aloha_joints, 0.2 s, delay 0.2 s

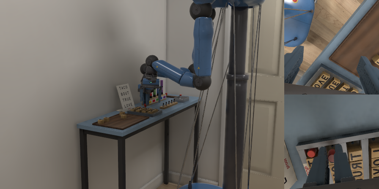R joints -14 4 95 0 -99 -60, 449 -124 58, 0 0 -100, -96 28 0, 14. L joints -19 -9 121 0 -110 -61, 364 118 131, 5 -1 -100, 98 17 4, 94. Torso joints 765. Base. Camera -67 2035 531, 24 -95 -18, -97 -24 0
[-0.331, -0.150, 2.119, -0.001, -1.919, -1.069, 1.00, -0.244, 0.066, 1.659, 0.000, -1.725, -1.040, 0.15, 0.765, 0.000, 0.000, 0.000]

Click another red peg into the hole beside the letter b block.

[-0.332, -0.150, 2.119, -0.001, -1.919, -1.069, 1.00, -0.244, 0.063, 1.631, 0.000, -1.694, -1.040, 0.00, 0.765, 0.000, 0.000, 0.000]
